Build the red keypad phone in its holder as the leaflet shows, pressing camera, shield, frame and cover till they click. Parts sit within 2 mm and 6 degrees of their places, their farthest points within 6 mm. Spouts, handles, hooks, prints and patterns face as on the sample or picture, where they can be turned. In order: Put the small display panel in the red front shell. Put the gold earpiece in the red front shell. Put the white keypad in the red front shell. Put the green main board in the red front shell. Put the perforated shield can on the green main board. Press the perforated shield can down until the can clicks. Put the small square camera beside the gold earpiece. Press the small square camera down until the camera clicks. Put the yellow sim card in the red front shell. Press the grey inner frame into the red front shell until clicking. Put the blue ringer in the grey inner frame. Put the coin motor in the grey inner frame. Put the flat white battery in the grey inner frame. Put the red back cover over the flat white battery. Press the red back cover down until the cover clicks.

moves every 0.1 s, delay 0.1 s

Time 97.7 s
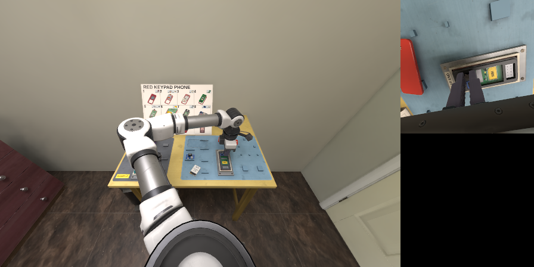C543 R533638361501600501499501400009e451570324 E500543

R500502500
R500502500500500500505
hold
hold
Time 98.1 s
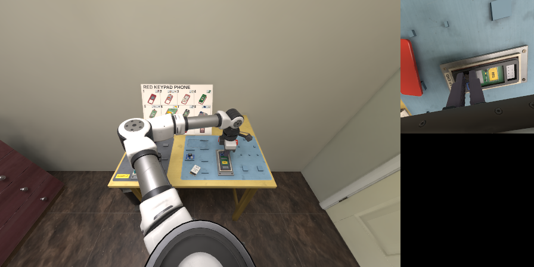C543 R533639361501600501499501400009e451570324 E500543

hold
hold
hold
R500499500
R500497500
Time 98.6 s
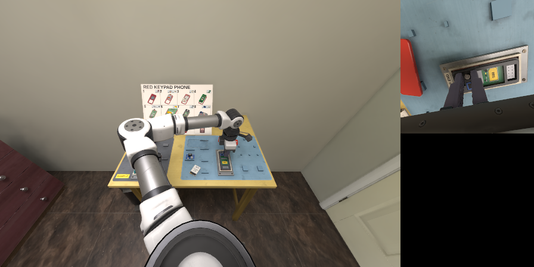C543 R533639361501600501499501400014e451570324 E500543

R500492500500499500500
R498489499500496500540
R494487497500488500540
R489488494500479500540e489495492
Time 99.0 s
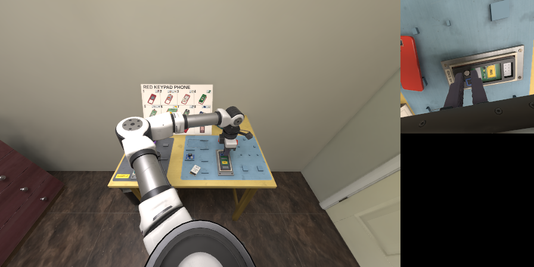C543 R533635361501600501504501400014e450569323 E500543

R483492491500468500540
R478495489500459500540
R475498487500455500500
R475499486500453500500
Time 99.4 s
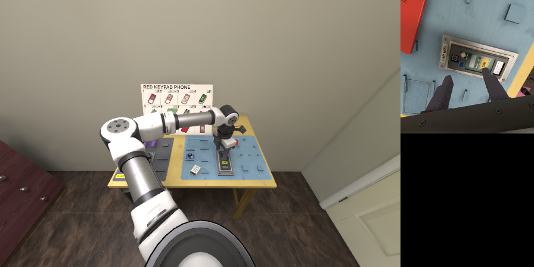C543 R525632357500600501553501415060e444566319 E500543

R475500487499453500500
R475500487499453500500
R475500487500453500500
R476500487500453500500e481495478
